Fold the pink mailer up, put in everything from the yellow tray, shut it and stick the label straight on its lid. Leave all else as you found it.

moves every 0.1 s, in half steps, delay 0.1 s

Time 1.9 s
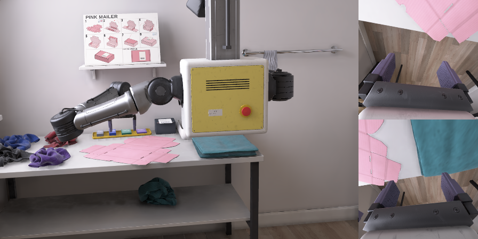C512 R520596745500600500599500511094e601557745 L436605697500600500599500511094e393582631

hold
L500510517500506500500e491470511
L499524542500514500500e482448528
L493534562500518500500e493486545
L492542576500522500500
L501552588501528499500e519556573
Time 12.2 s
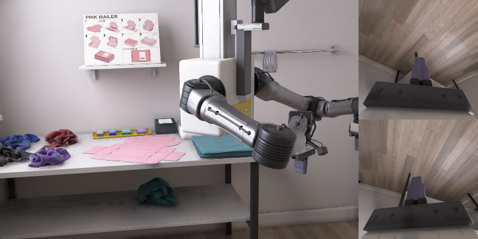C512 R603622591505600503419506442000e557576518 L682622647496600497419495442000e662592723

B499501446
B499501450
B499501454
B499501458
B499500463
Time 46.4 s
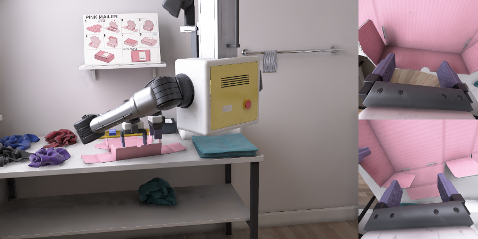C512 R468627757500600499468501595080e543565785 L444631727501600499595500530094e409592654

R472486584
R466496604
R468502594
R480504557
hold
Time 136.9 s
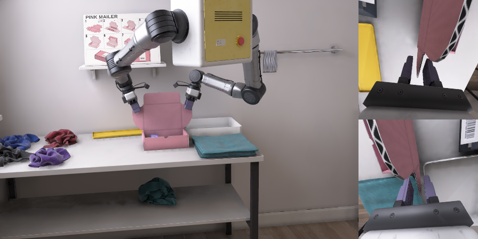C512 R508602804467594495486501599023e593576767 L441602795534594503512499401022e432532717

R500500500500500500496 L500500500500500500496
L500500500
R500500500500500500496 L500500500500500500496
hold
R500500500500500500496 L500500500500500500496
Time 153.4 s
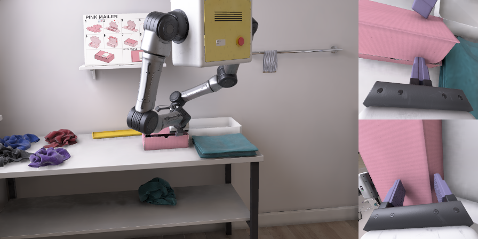C512 R486626796479575437488562578066e563557794 L495626764487562578599500516000e463584657

R502506493
L500502503
hold
hold
hold
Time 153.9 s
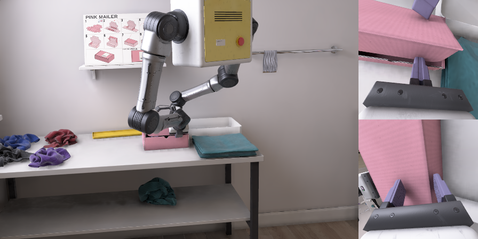C512 R486626796478576439488560579064e564557794 L494628765487562578599500516000e464584658

R500506494507500502500 L500504500
R500508497517500503500 L500506500
R500510497521502505500 L501508499
R500512497524502505497 L500506500
R502512496525500503500 L501502499
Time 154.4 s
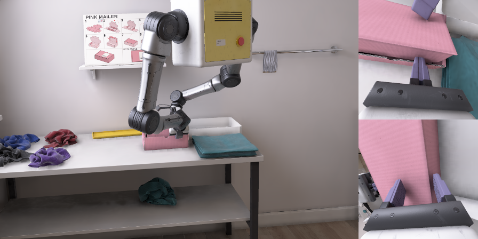C512 R486627796476583449487549586063e568557795 L494629765487562578599500516000e464585657

R502510496525500503500 L500498494
R502510496525500503500 L500492483
R502510493525500503497 L505490470
R502512496525500503500 L508488454
R502512496523500503500 L508488448e490498457
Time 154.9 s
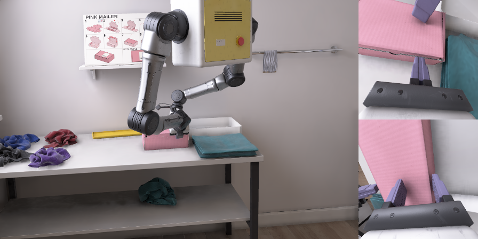C512 R486629796473591469486528595058e573556795 L495627759487562578599500516000e464585651

R502512496520500503500 L507484452e488498462
R502508496516500502500e508496503 L505482462
R502508496510500502500 L503486477
R502506496
R502496496
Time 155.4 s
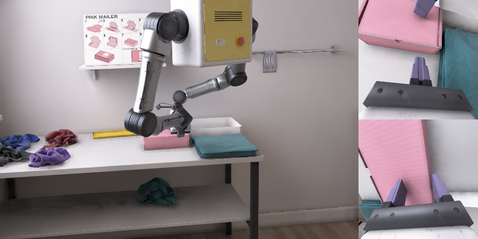C512 R486629796472594479485518597058e574556796 L497624751487562578599500516000e462584645

R501480499
R498454504
R498438510
R500456508
hold
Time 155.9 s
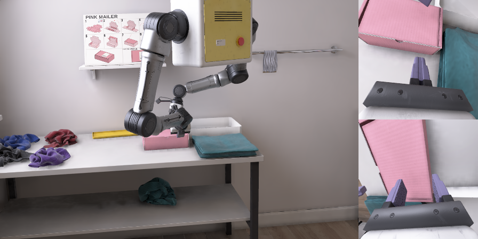C512 R486619797472594480485517597058e577552799 L497624751487562578599500516000e462584645

R499500499
hold
hold
hold
R498498507513502499476 L483494500493512504500
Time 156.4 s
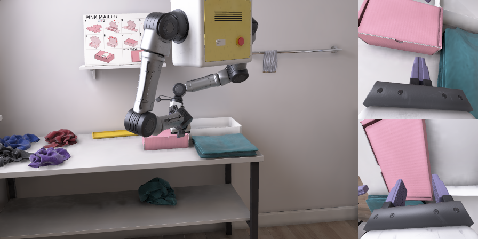C512 R486619796472594479485517597058e577552799 L497624751487562578599500516000e462584645

R497498514523502498500 L466486499487526510500
R492496518528504498500 L450480500483532514500
R494494520528504498500 L453482500483532514500
R498496518528504498500 L459482500483530511500
R497496520528504498500 L459482498483530511500
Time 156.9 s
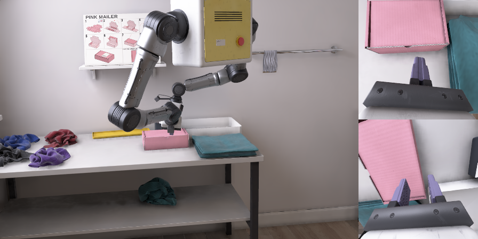C512 R485618801473596503489494599034e576551800 L486620751500571570599511490000e442577651

R495496518527504496500 L455482499483532514500
R495494518527504496500 L458482502483532514500
R497496520528504498500 L459484509483532511500e432446545
R497496520528504498500 L460488513483530511500e438444548
R497496520530504497500 L460488519483530514500
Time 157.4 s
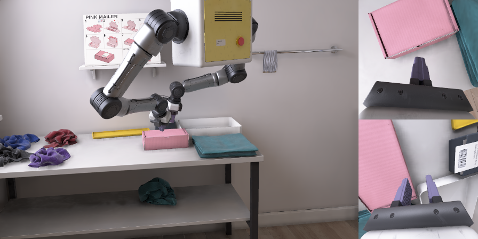C512 R484617806476593528492470595034e574552799 L475615752509582557590518460000e423563661

R495496521530504497500 L461490523483530514500
R495498521528504498500 L462492530483532511500
R495498521527504496500 L465494536483532511500
R495500521527504496500 L465494542484530512500
R495500521528504498500 L468496544483530514500
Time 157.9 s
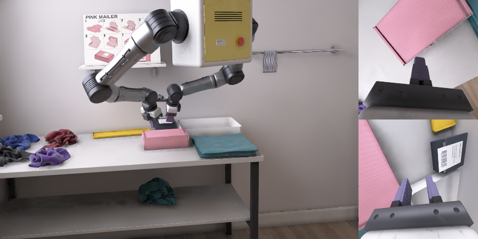C512 R483616812480583552494446584034e570554797 L465613760513591541573519434000e415550676

R495502521528504498500e479504495 L466496546481530512500
R495504521528504498500 L466496546483532511500
R494504522528504498500 L466496546484532512500
R494506520528504498500 L466496546483530514500
R494506522527506496500 L466496546483530514500
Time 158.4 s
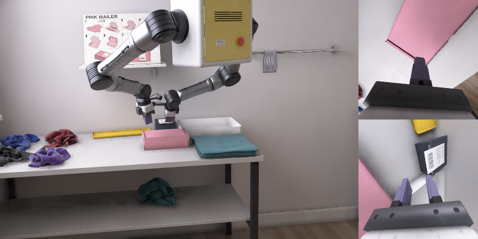C512 R481617817484568572495427568034e564556795 L456613772511597522550514414000e416540693

R494506522527504496500 L465496547483532514500
R494506522530504497500 L463496546484532512500
R495506521528504498500 L465496544484530512500
R495506521528504498500 L465496544483530514500
R494506522526504498500 L468496542484530512500
